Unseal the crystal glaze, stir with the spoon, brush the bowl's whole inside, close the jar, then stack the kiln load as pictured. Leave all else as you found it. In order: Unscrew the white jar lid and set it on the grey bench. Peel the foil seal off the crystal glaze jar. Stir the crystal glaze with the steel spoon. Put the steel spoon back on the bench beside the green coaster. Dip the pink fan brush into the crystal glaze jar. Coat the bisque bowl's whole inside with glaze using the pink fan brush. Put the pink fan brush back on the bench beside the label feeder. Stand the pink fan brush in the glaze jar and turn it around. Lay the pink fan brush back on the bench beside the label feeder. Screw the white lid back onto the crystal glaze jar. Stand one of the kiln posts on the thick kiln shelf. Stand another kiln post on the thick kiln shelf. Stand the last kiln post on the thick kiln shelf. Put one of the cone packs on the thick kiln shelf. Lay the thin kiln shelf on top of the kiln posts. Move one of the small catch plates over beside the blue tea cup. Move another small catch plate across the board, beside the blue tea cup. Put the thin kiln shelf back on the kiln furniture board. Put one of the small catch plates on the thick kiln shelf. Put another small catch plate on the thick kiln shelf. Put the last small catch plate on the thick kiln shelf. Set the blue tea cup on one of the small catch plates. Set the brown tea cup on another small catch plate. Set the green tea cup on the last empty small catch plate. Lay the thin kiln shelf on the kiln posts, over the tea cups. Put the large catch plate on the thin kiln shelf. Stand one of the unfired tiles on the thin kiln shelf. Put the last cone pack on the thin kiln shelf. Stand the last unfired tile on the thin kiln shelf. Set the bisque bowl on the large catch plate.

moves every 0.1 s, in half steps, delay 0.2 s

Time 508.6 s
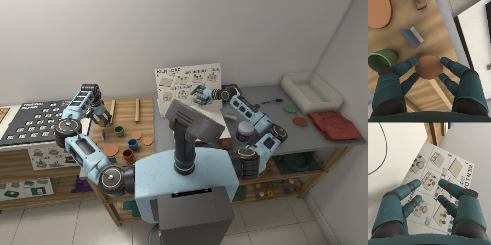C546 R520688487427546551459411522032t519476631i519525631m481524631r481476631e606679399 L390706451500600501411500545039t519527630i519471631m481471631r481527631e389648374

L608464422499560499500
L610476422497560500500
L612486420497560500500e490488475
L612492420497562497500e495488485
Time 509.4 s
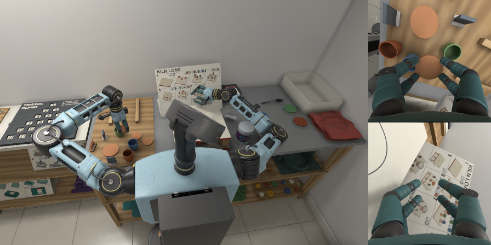C546 R520688487427546551459411522032t519476631i519525631m481524631r481476631e606679399 L429698424499600501465499594039t519527630i519471631m481471631r481527631e383643362

L603544423499560499500
L595560430499556499500
L571582448499540499500e519512539
L542596468497522497500e515524535
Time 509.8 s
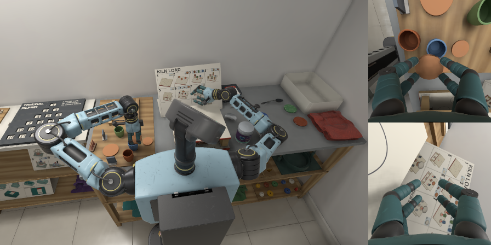C546 R520688487427546551459411522032t519476631i519525631m481524631r481476631e606679399 L445704413499600501497499600039t519527630i519471631m481471631r481527631e385643367

L519588485e510524525
L505566491
L501546496
L501532496
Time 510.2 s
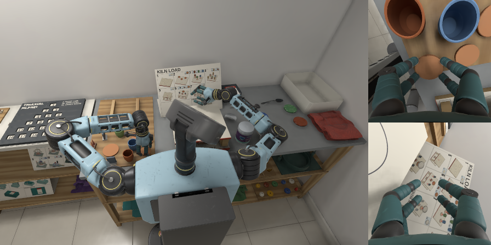C546 R520688487427546551459411522032t519476631i519525631m481524631r481476631e605679399 L453720407499600500511500599039t519527630i519471631m481471631r481527631e388647372

L500520497
hold
hold
hold
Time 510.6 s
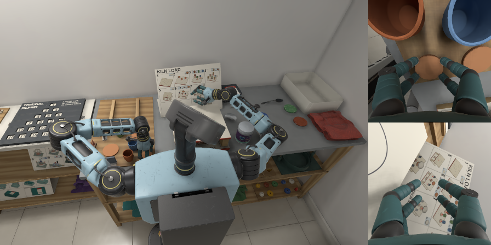C546 R520688487427546551459411522032t519476631i519525631m481524631r481476631e606679399 L453725407500600499511501599039t519527630i519471631m481471631r481527631e388649373

hold
hold
L499500499
L497500500
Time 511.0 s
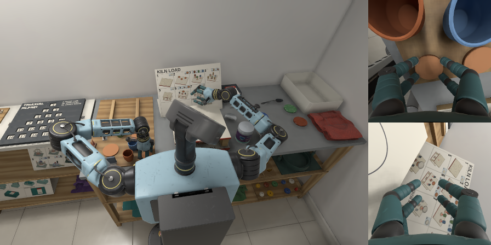C546 R520688487427546551459411522032t519476631i519525631m481524631r481476631e605679399 L453725407500600500511500599039t519527630i519471631m481471631r481527631e388649373

hold
hold
hold
Lt500496500i500507499m500507499r500493499
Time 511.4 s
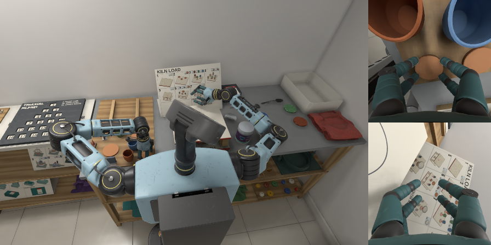C546 R520688487427546551459411522032t519476631i519525631m481524631r481476631e605679399 L453725407500600500511500599039t519527630i519471631m481471631r481527631e388649373

Lt500499500i500501500m500501500r500499500
Lt500502500i500498500m500498500r500502500
L501502499t500504500i500496500m500496500r500504500
Lt500508500i500493500m500493500r500508500
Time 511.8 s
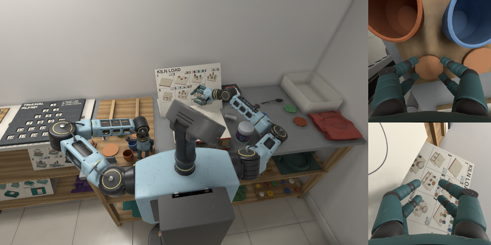C546 R520688487427546551459411522032t519476631i519525631m481524631r481476631e605679399 L453725407500600500511500599042t519528631i519470631m481470631r481528631e388649373

Lt500508500i500493500m500493500r500509500
Lt500508500m500493500r500509500
Lt500506500i500498500m500495500r500507500
L499488499i500499500m500496500r500506500
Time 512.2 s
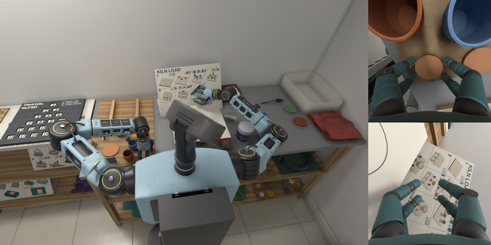C546 R520688487427546551459411522032t519476631i519525631m481524631r481476631e605679399 L453725407500600500511500599056t519536631i519464631m481464631r481535631e388649373

L499464499
L500452497t500499500i500503500m500502500r500498500
L501464496t500493500i500508499m500509499r500490500
L500484497t500498500i500502500m500502500r500497500
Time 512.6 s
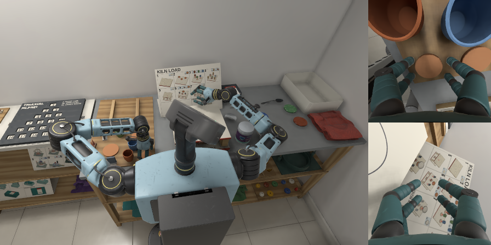C546 R520688487427546551459411522032t519476631i519525631m481524631r481476631e605679399 L453722408500600500511500599060t519540631i519463631m481460631r481540631e387647372

Lt500494500i500506500m500507500r500493500
Lt500501500i500496500m500499500r500502500
Lm500499500
hold
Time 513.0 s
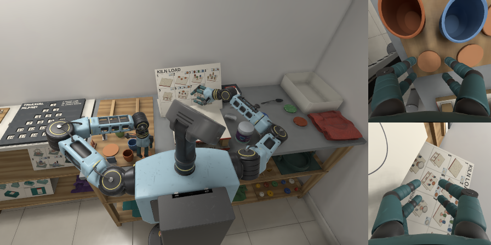C546 R520688487427546551459411522032t519476631i519525631m481524631r481476631e605679399 L453719407500600500511500599050t519534631i519468631m481467631r481533631e387647371

hold
hold
hold
L496468504495478488500t500493500i500507500m500507500r500493500
